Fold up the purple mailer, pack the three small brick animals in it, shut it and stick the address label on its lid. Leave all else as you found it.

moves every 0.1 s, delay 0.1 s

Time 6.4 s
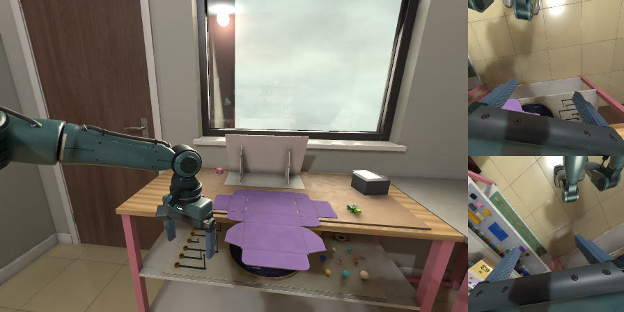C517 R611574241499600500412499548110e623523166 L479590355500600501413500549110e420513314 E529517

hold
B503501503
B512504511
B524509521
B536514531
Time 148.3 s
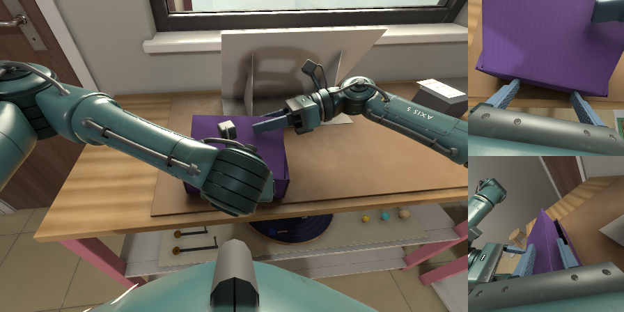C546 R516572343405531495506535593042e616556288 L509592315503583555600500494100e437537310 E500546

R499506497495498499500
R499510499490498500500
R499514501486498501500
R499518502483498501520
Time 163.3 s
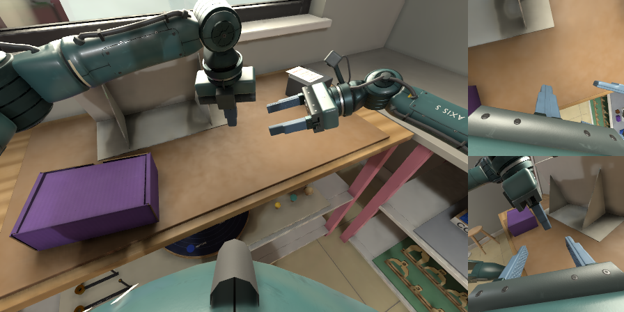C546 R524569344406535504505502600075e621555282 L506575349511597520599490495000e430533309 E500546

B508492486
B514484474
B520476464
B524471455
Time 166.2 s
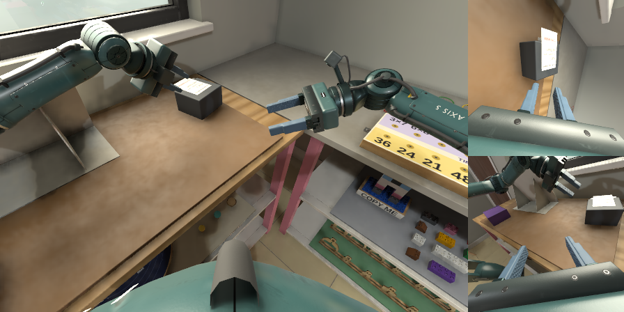C546 R524569344406535504505502600075e621555282 L469567387538561570547422542030e400549293 E500546

L471505527507484485500e499516495
L487514513504492493500e501514497
L497512504
hold
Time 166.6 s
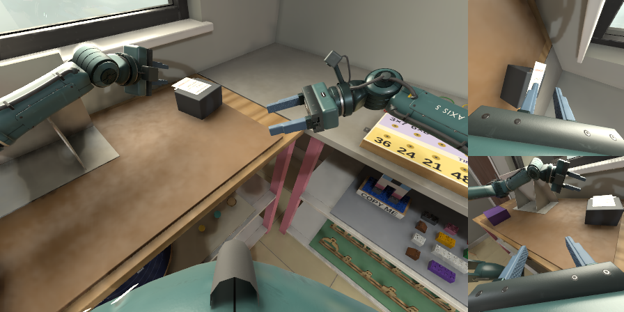C546 R524569344406535504505502600075e621555282 L456569399532544584516410541030e398555290 E500546

hold
hold
L498504501503499496500
L495510502507499491500
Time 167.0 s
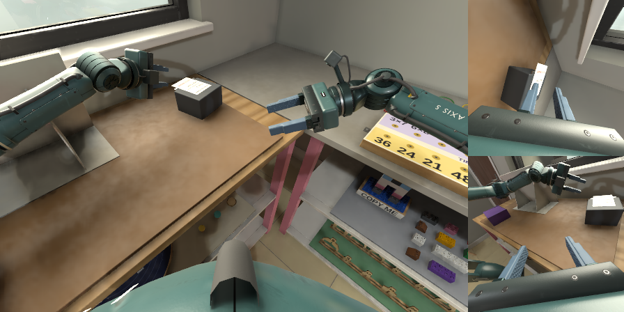C546 R524569344406535504505502600075e621555282 L455570399532543585515410540030e398555290 E500546

L492516504512498487500
L490518505515498483500
L490520504516498481500
L489519506516498482500
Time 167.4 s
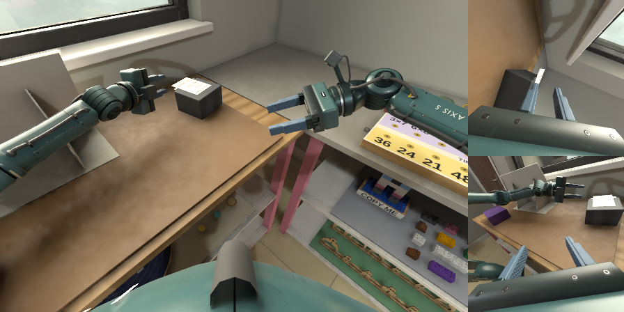C546 R524569344406535504505502600075e621555282 L452576400536523590497403526030e398566284 E500546

L491516515511498488500
L498502500500500500500
hold
hold
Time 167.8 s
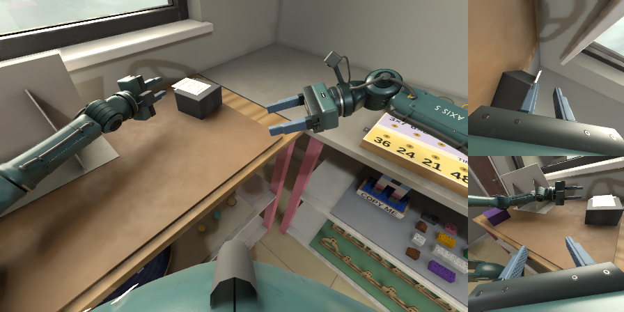C546 R524569344406535504505502600075e621555282 L450578401536512592488402517030e399573282 E500546

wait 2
L498499501500500500500
L497496501
R499499500 L496494501
L497494501
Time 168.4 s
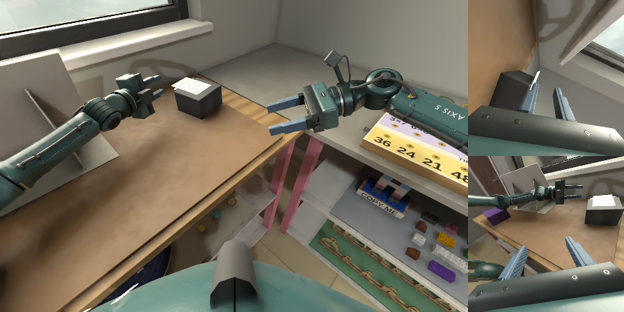C546 R524569344406535504505502600075e621555282 L449577401536512592488402517030e399572282 E500546

hold
hold
L500500500
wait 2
Le497494501
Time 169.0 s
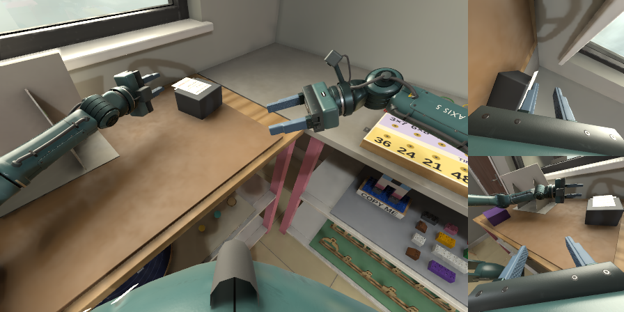C546 R524569344406535504505502600075e621555282 L449576401536512592488402517030e398571282 E500546

Le495489502
L499500500e495488502
L499500500e496489502
Le496490502
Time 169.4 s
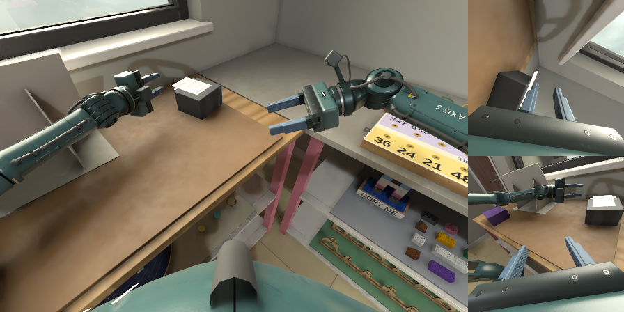C546 R524569344406535504505502600075e621555282 L449576401537512592488402517030e397567283 E500546

Le497490503
L499500500500499500500e497490502
Le497489502
hold
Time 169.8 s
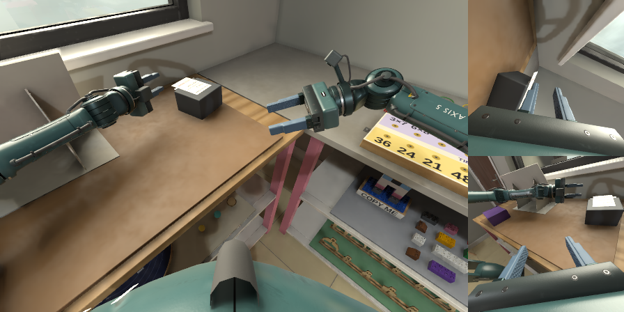C546 R524569344406535504505502600075e621555282 L449576401536512592488402517030e395563284 E500546

Le499496501
hold
hold
hold
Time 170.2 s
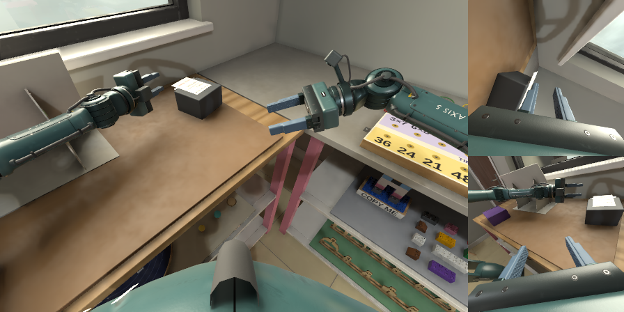C546 R524569344406535504505502600075e621555282 L449576401536512592488402518030e395560284 E500546

L500502506500500498500
L500504512500500497500
L500508518500499496500
L500510520500499495500
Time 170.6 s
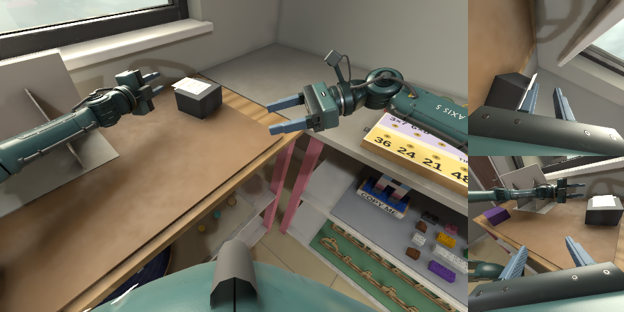C546 R524569344406535504505502600075e621555282 L449577405536511592485403517030e397562286 E500546

L501513516501499496500
L502513512503499497500
L504512512504500498500
L505509514503500499500
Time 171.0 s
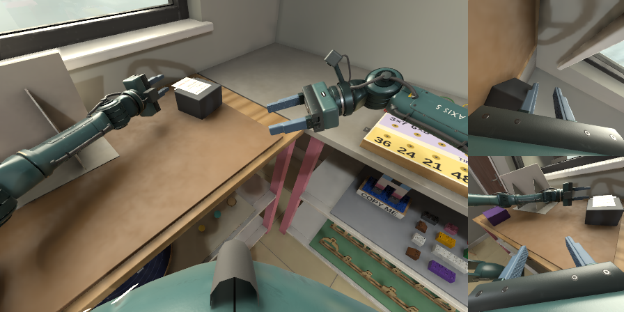C546 R524569344406535504505502600075e622555282 L450582412536507593479403515030e405569289 E500546

L506504516
L507502517501500500500
L509500513
L510500507
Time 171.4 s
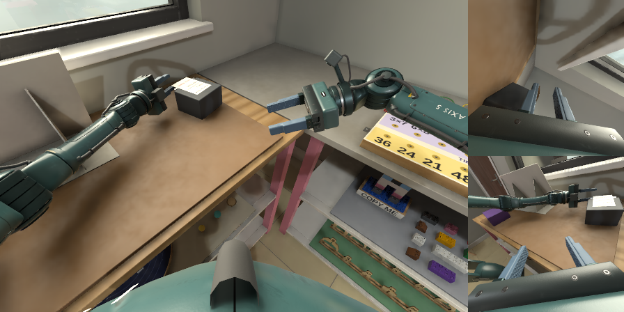C546 R524569344406535504505502600075e621555282 L452585419536504593479403513030e415573294 E500546

L508500502
L506500500
L504500499
hold
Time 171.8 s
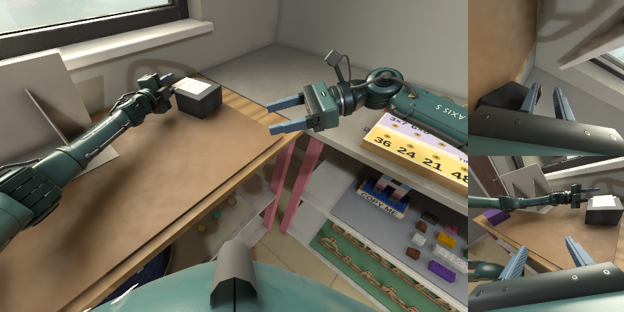C546 R524569344406535504505502600075e621555282 L456584420536504593479403512030e419573296 E500546

hold
L499500500500500499470
hold
hold
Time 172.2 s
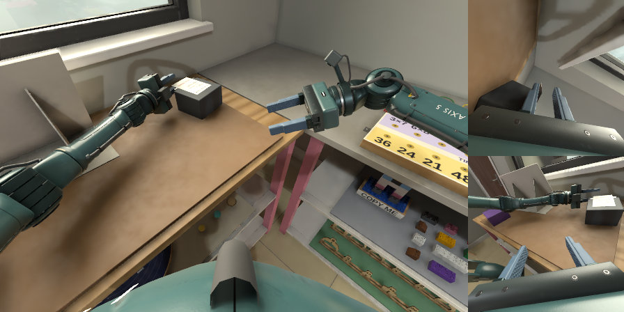C546 R524569344406535504505502600075e621555282 L456585419536504593478403512023e419573296 E500546

hold
hold
hold
hold
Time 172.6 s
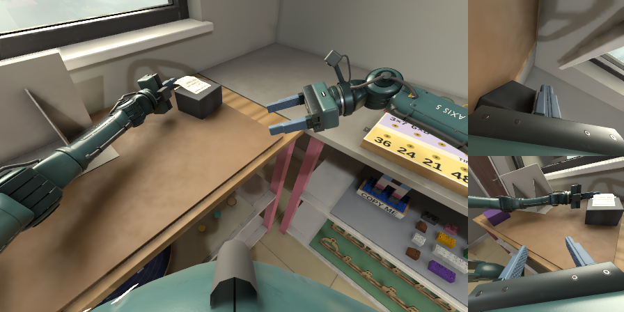C546 R524569344406535504505502600075e621555282 L456585419536504593478403513000e419573296 E500546

hold
L501498500
L501495500
L501491499
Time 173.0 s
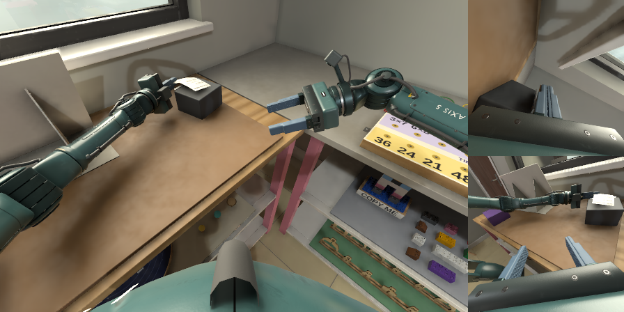C546 R524569344406535504505502600075e621555282 L456584419536504593478403512000e419573296 E500546

L502489498
L502488499
L502489499
L501489498
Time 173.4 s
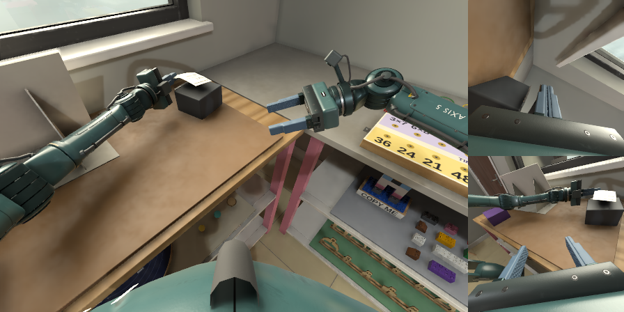C546 R524569344406535504505502600075e621555282 L457579419536504593478403512000e417570296 E500546

L502487498
L504481498
L504477496
L502477489
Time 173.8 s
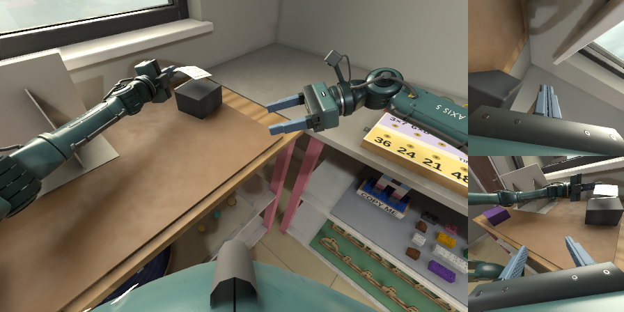C546 R524569344406535504505502600075e621555282 L458574418536504593478403512000e413566296 E500546

L499481480
L495487464
L491493450
L488496443e459497461
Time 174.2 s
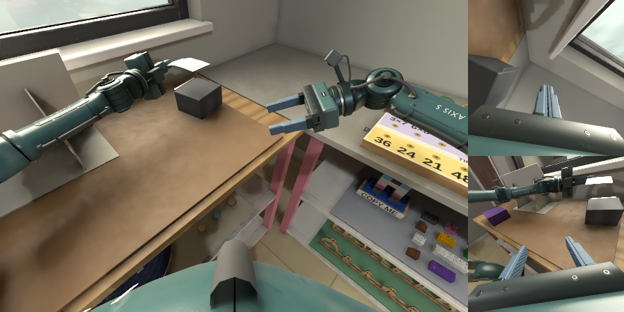C546 R524569344406535504505502600075e621555282 L457565406536504593478403512000e403561291 E500546

L488495441500500501500e462494459
L489495440e466494457
L489496441
L489495442
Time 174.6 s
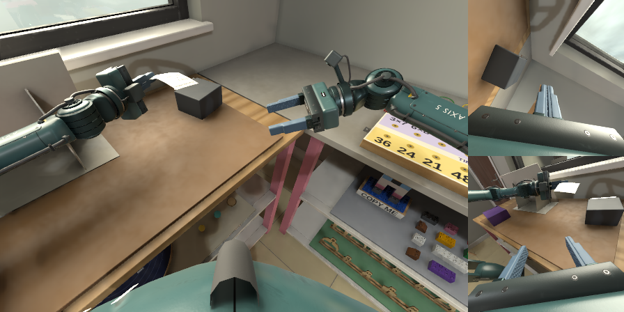C546 R524569344406535504505502600075e621555282 L452562380535504593479403513000e386560273 E500546

L488494441
L488494441
L489495443
L492496454
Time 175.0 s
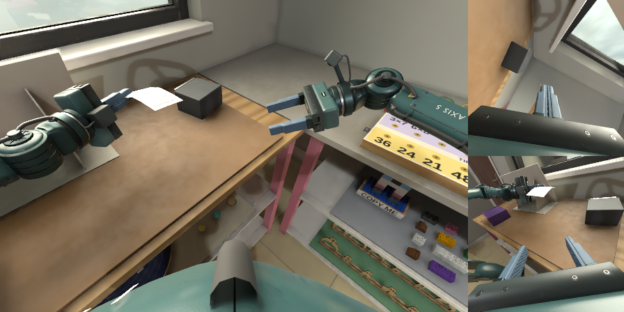C546 R524569344406535504505502600075e622555282 L446560354536504593479403513000e375552252 E500546

L494496467
L496498484
L499500495
hold
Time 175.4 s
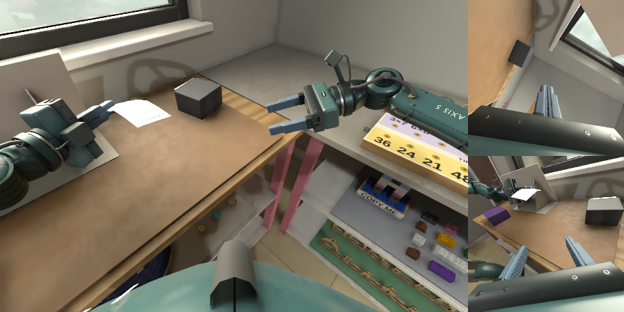C546 R524569344406535504505502600075e621555282 L444559342536504593479403513000e372541240 E500546

hold
L500500501
B497502504
B493507510
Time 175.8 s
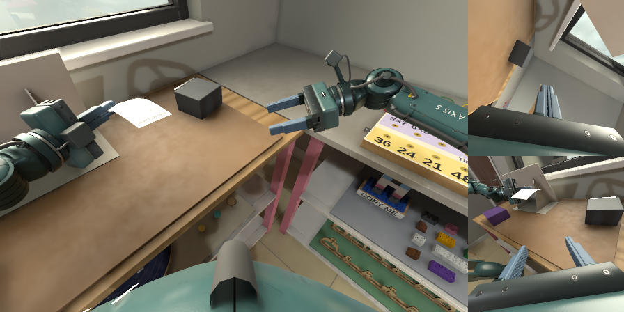C546 R524569344406535504505502600075e622555282 L444559342536504593479403513000e372541240 E500546

B488512518
B483516525
B478520531
B473523537
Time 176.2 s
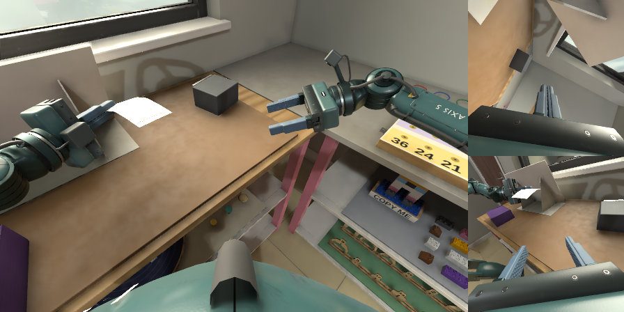C546 R524569344406535504505502600075e623555282 L444559342536504593479403513000e373541242 E500546

B469526542
B466529546
B464532550
B461533554
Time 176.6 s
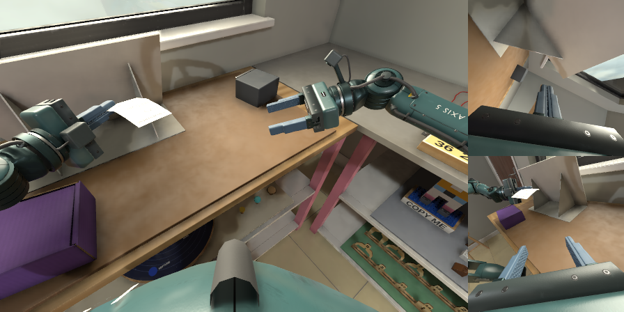C546 R524569344406535504505502600075e624555282 L444559342536504593479403513000e374541244 E500546

B460534556
B459534556
B459535557
B460535557
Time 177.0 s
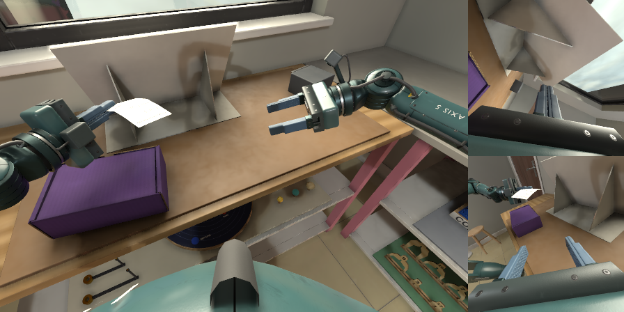C546 R524569344406535504505502600075e625555282 L444559342536504593479403513000e374541245 E500546

B462533554
B463531551
B466529547
B469527542
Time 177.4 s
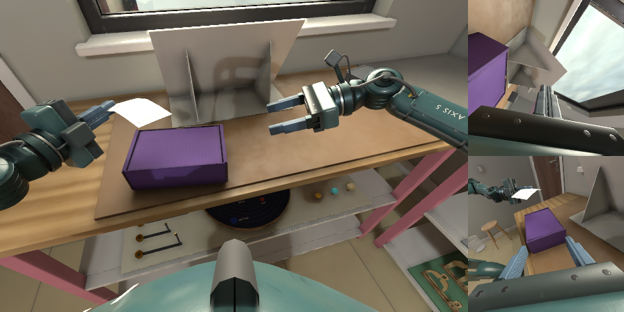C546 R524569344406535504505502600075e621555282 L444559342536504593479403513000e372541240 E500546

B473524537
B477520532
B482516526
B487512519
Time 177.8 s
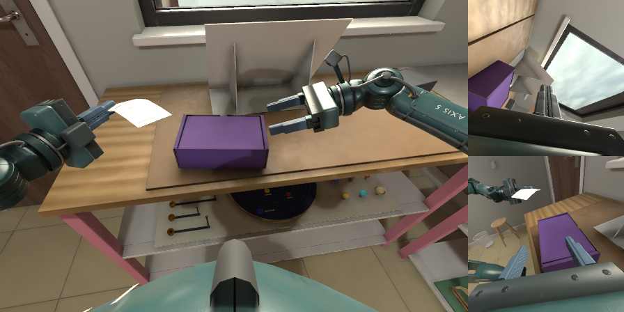C546 R524569344406535504505502600075e623555282 L444559342536504593479403513000e373541242 E500546

B492507512
hold
hold
hold
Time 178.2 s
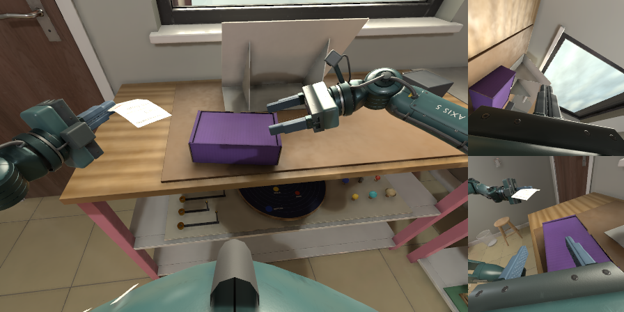C546 R524569344406535504505502600075e621555282 L444559342536504593479403513000e372541240 E500546

hold
hold
L510498503500498501500
L521496507500495503500
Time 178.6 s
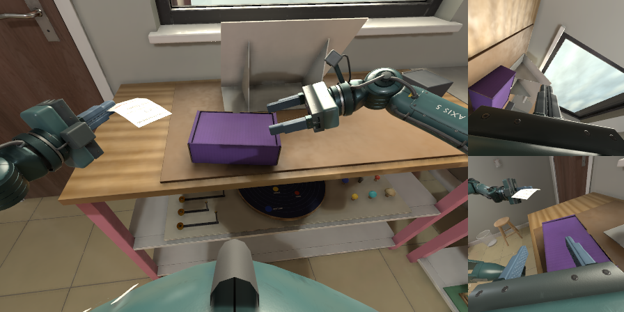C546 R524569344406535504505502600075e621555282 L445559342535504593479403512000e372541240 E500546

L532493510500493505500
L540492512500492507500
L545491513500491507500
L545490514500490507500e547536569
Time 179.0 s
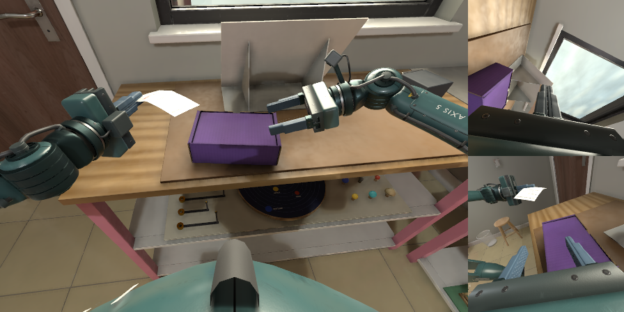C546 R524569344406535504505502600075e622555282 L460555347525506597485402510000e378558256 E500546

L545490514500490507500
L545490513501491507500
L545490513501491507500
L543491512500490507500
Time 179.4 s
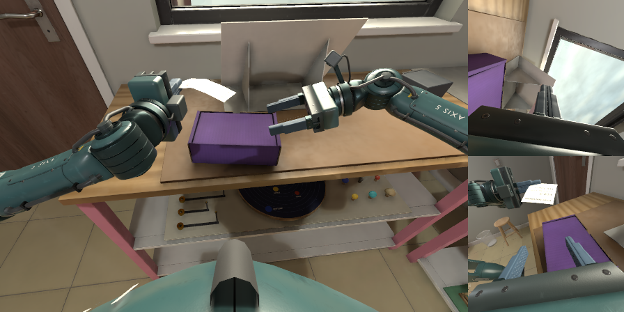C546 R524569344406535504505502600075e621555282 L479551353510507599494400507000e400570284 E500546

L535502509500490507500
R500500501500500499460 L524516506501490506500
R496501506500500492460 L510533504501491506500e522509504
R491502513499500484460 L502545502501491506500
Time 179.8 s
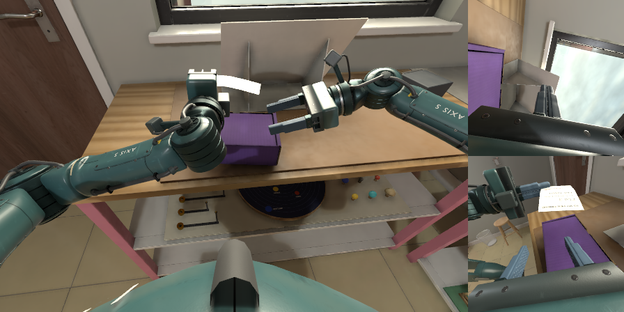C546 R524569345407537504505502600067e621555282 L493554357494506600503400507000e423573298 E500546

R486501520499499474460 L498547501500493505500
R484502525499499466460 L498545500500495503500
R484504526499500465460 L498534500
R486510523499500469465 L500524500
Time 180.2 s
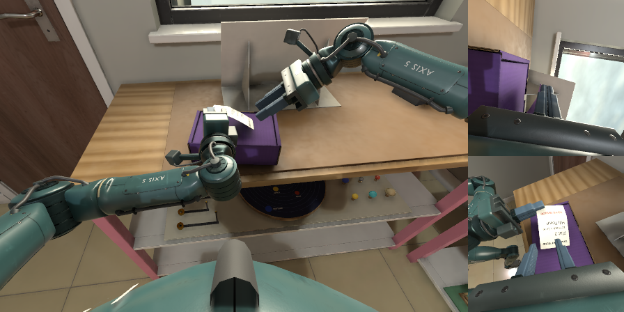C546 R518570354430572502504501600031e610542295 L492574357484505599509401507000e427580295 E500546

R490522515500500480500 L500515500
R493533507501500491500 L500511500
R497532502 L500506500
R498524500
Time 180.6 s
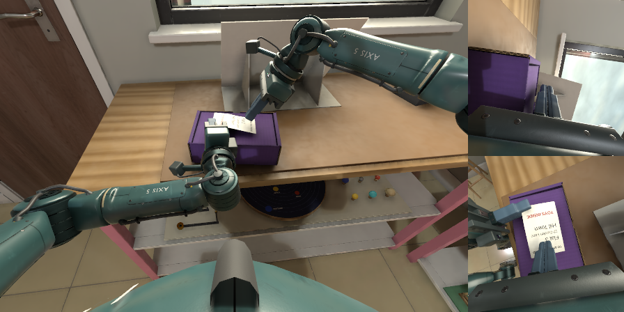C546 R514581359450587502504500600000e595536305 L492580357484505599509401507000e427583292 E500546

R499516499
R500511500
R501510500
hold
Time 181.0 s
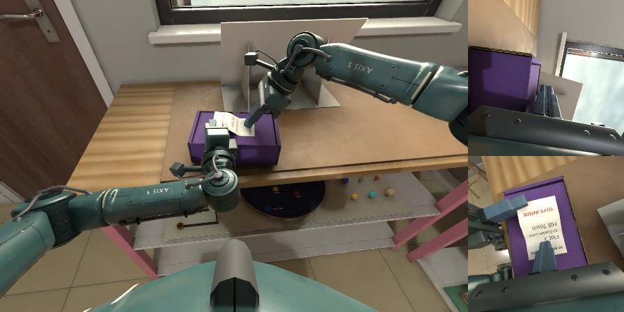C546 R513585360449586503504499600000e594539305 L493581357484505599509401507000e427583293 E500546

L499499501500499500500
hold
L499499501500499500514
L498498501
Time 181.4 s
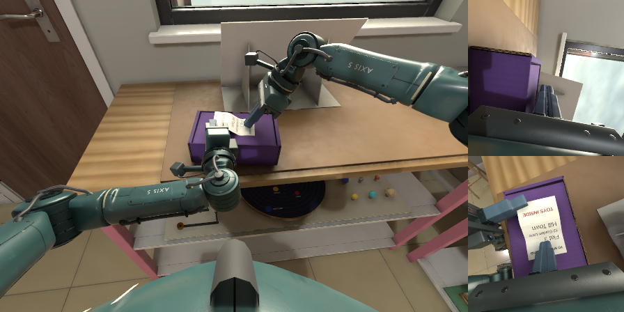C546 R513585360449586503504499600000e595539305 L493581357484505599510401507000e427583293 E500546

L499497501
L500497501
L500497500
L495498499
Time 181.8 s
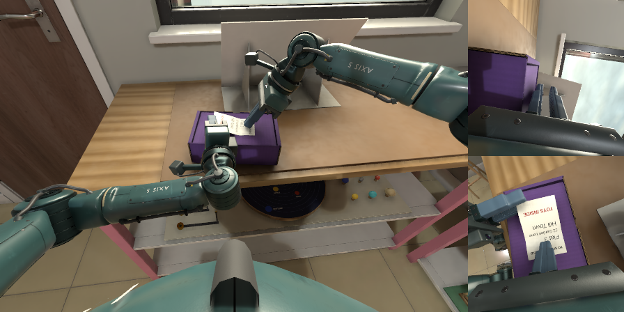C546 R513585360449586503504499600000e595539305 L492579357484505598509401507014e427583293 E500546

L489499497e488496498
L483501496499502500500e480494495
L480501497498504501486
L481502502495510502500
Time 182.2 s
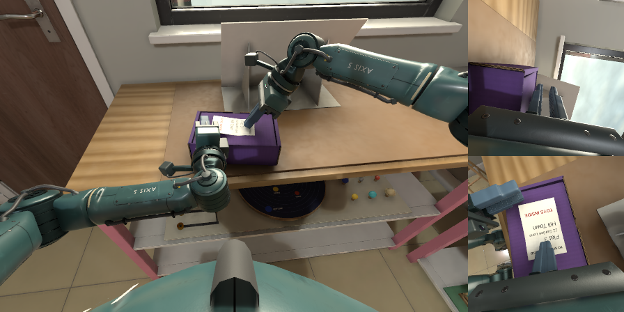C546 R513585360449586503504499600000e595539305 L487579356485506599510401507014e422582292 E500546

L485502507492517503500
L488502509489522504500
L490503510487525504500
L490503510487526504500
